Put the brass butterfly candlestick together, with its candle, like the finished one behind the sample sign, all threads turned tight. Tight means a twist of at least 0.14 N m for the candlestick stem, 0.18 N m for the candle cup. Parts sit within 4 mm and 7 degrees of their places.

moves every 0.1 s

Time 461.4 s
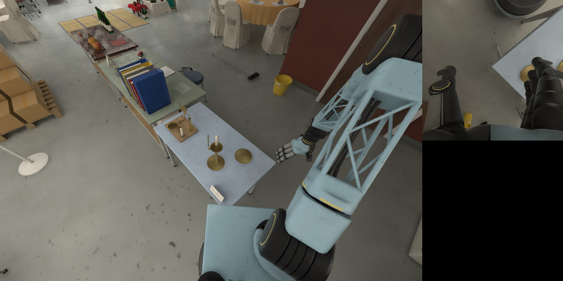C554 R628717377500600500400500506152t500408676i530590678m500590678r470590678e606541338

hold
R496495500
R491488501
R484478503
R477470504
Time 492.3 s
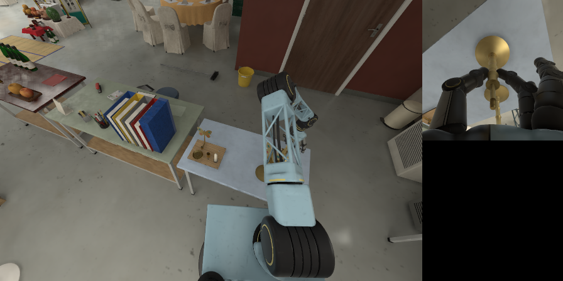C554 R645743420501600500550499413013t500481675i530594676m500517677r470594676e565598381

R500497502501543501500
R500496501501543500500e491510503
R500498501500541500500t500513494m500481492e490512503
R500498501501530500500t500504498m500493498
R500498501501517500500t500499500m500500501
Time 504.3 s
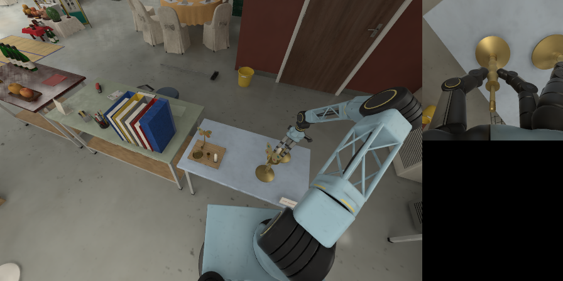C554 R644743421500600500423500436016t500480676i530624658m500519678r470624657e642588343

Rt500518493i500493506m500474488r500492507
Rt500517493i500492506m500474488r500492506
R500498500i500492506r500492506
Ri500492506m500475489r500492506
Ri500492505m500474488r500492505
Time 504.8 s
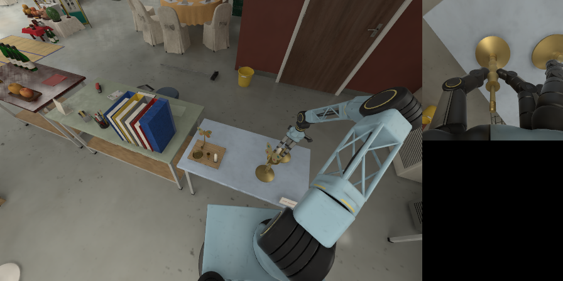C554 R644743421500600500423500436012t500481675i530612667m500517677r470612667e642588343

Ri500492505m500475489r500492505
Ri500492505r500493504
Rt500515494i500492505m500476490r500493504
R499498501500505500500i500492504r500493504
R499498501500513500500m500477490r500494503
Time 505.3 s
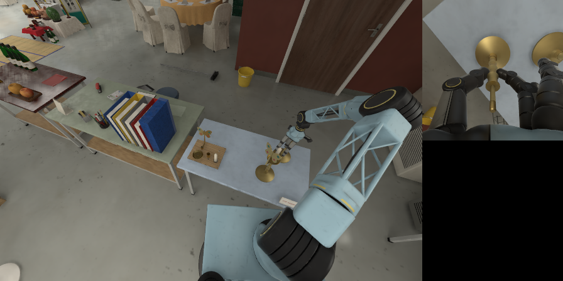C554 R644743421500600499420500441012t500481675i530599674m500517677r470601674e642588344

R499498501500527500500t500514494m500478490r500496502
R499498501501541500500i500496501m500479491r500497501
R499498501501548500500t500513495r500497501
R499498501500549500500r500497501
R500498502500550500500r500498501
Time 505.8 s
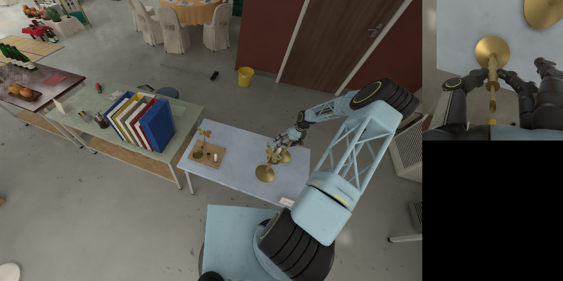C554 R644743421499600499401499515013t500481675i530594676m500517677r470596676e634584349

R500498502500551499500m500480492
R500497502501552499500
R501498502501552499500
R501497502501552500500t500512495m500482492
R501497502500552500500m500483493
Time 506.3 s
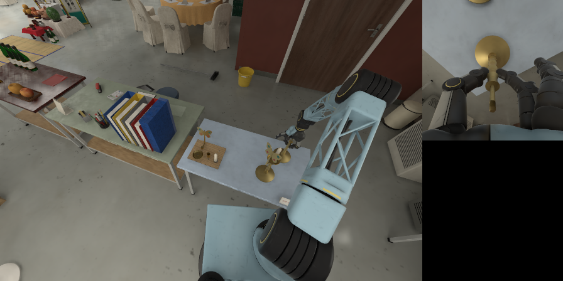C554 R644743421499600500457499590013t500481676i530594676m500517678r470595676e623580356

R502497501500552500500t500511495m500484493
R502497501500552499500t500511496
R502497501500552499500m500485494
R502497500501552499500
R501497500501552499500
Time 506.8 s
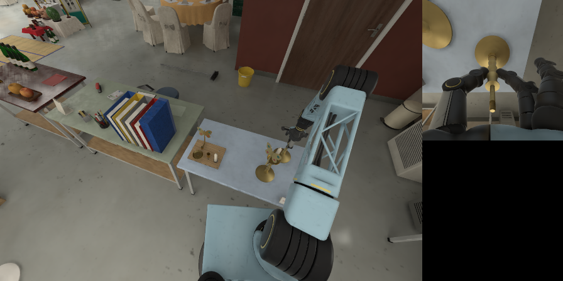C554 R644743421500600501550500586013t500480676i530594676m500517678r470595676e611579363

R501497500500552500500
R501497500500552500500t500510496m500486494
R501497500500551500500m500487494
R501497499500551499500t500509496m500487495
R500497499500551499500m500488495
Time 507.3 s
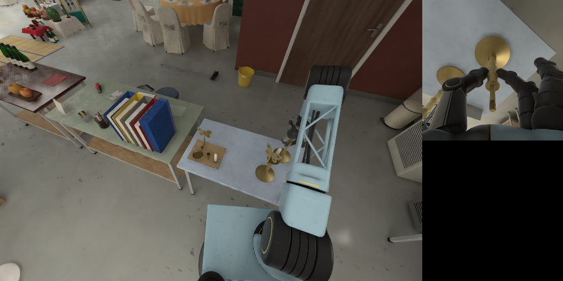C554 R644744421500600500600500507013t500480676i530594676m500517678r470595676e598581369

R500497500500551500500
R500497500501551500500
R499497500501551500500t500509496m500486494
R499497500500550500500
R499497500500548500500t500511496m500483493
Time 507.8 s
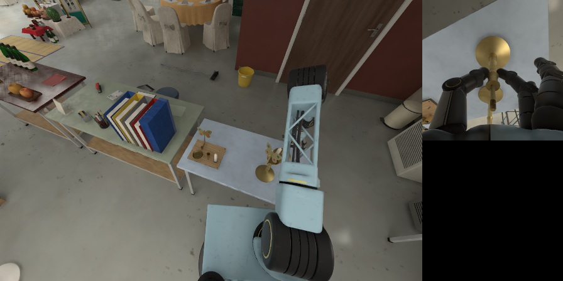C554 R644744421500600500563500422013t500481675i530594676m500518678r470595676e586585374

R498497500500547500500m500482493
R498497500500547500500t500512496m500481492
R498497500500545500500t500511496m500482493
R498497501500543500500t500508497m500486494e477512507
R497497501500533500500t500503499m500494498
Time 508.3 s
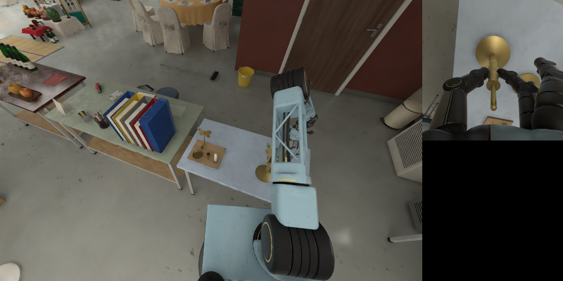C554 R644743421500600500484500401013t500482676i530594676m500519678r470595676e575591378

R497497501500519500500t500499500m500499500
R498498501500502500500m500500499
R499499500500487500500t500499499m500500499
R499500500500471500500t500499499e515489495
R500500499500459500500t500497500i500504498m500501500r500504498
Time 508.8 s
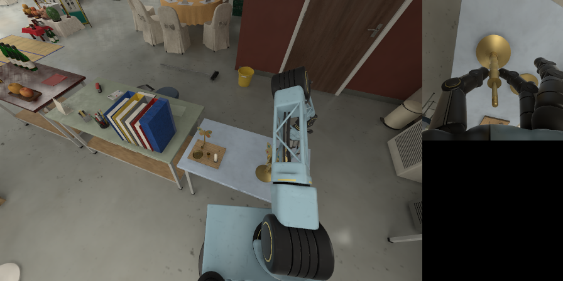C554 R644743421500600500503500400019t500480675i530594676m500522679r470595676e576591378

R501500499500454500500t500493500i500511495m500504499r500511494
R501500499500453500500i500519490r500517491
R500500500500453500500i500517490r500519488
R500500499499452500500i500515490m500501500r500516489
R500500499499451500500i500512491r500512490
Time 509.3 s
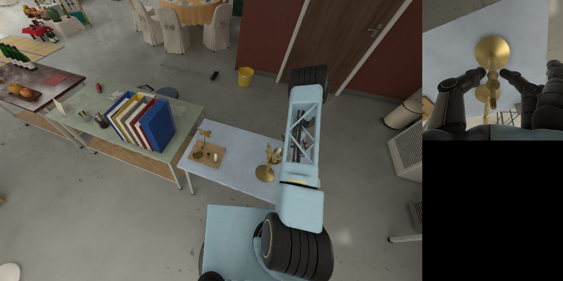C554 R644743421501600500581499441028t500473675i530616664m500525678r470617663e586585374

R500499500500450500500i500509493r500509493
R500499500500449500500i500506495m500499500
R500500499500449500500
R500500499500449500500i500502498
R500500499499449501500
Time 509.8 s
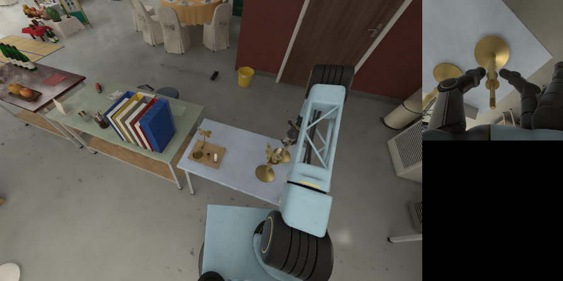C554 R644743421501600501594499533028t500473675i530624657m500524678r470624657e599580368

R500500499499449501500
R500501500500449500500
R500500500500449500500r500500499
R500500499499449500500
R501500499499449500500r500501499
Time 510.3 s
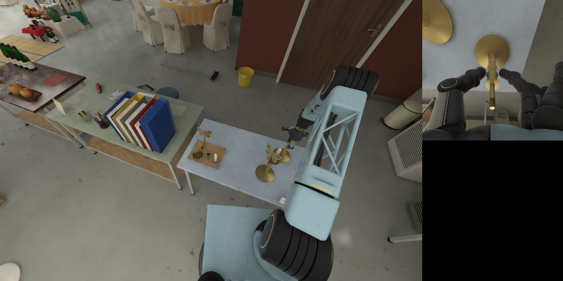C554 R644743421500600500526500597028t500473675i530624657m500524678r470621660e611579362

R500500500500450501500r500505496
R500500500500450501500r500505496
R501500499500449500500r500503497
R500500499499449500500
R500500500499449500500
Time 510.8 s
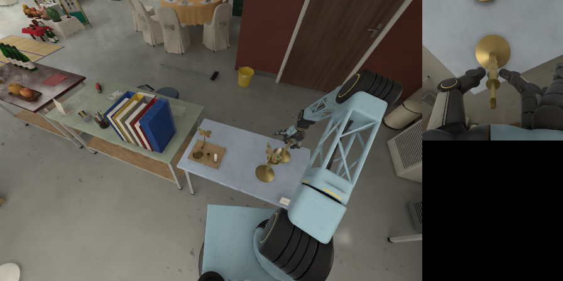C554 R644743421500600500435500576028t500473675i530624657m500524678r470623659e623580356

R500500500500449500500r500503497
R500500500500449501500
R500500500500450501500
R500501500500451500500
R500501499500451500500r500503497
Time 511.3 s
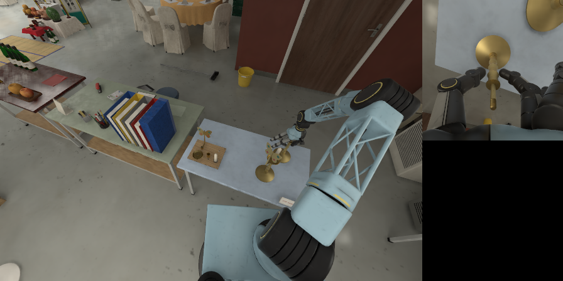C554 R644743421500600500400500500028t500473675i530624657m500524678r470623659e635584349

R500500500500451500500
R500500500500456500500t500501500m500498500r500502498
R500500500500469500500t500504500m500496500
R500500500500483500500
R500500500500493500500t500504500m500496500
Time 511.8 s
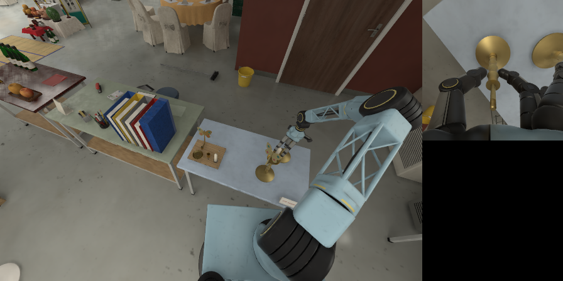C554 R644743421500600500422500437022t500476675i530624657m500521678r470622660e642588344

Rt500504500m500496500
Rt500504500m500496500
Rt500501500m500499500
Rt500506498i500497503m500488496r500501499
R500500500500503500500t500515494i500495504m500474488r500498502
R500499500500510500500t500523489i500493506m500464480r500494505
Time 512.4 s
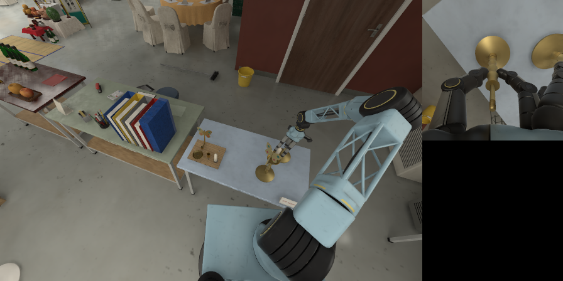C554 R644743421500600500423500436015t500480675i530623658m500518678r470621660e642588344

R500499501500519500500t500521490i500492506m500467482r500492506
R500499501500533500500t500521491i500492506m500467483r500492506
R500498501500545500500i500492506r500493505
R500498501501549499500i500492505r500493505
R500498501501550499500t500520491i500492505r500494504
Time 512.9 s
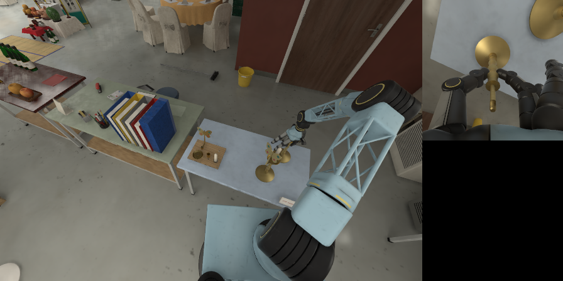C554 R644744421500600500400500497012t500482675i530611667m500517677r470610669e635584348

R500498501500551500500i500492505m500468484
R501498501500551500500t500519492i500492505m500469485
R501498501500552499500i500492504r500498501
R501498501501552499500t500518492i500492504m500470485
R501498501501552500500i500493503m500470486r500498501
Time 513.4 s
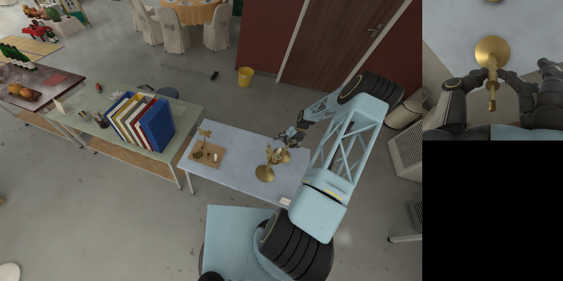C554 R644744421499600500440500580012t500481675i530599674m500517677r470604672e624581355

R502498501500552500500t500517492m500471486r500498501
R502498501500552500500t500517493m500472487r500497501
R502498501500552499500m500473487
R502497500500552499500t500517493r500497501
R501497500500552499500t500516493m500474488r500496502
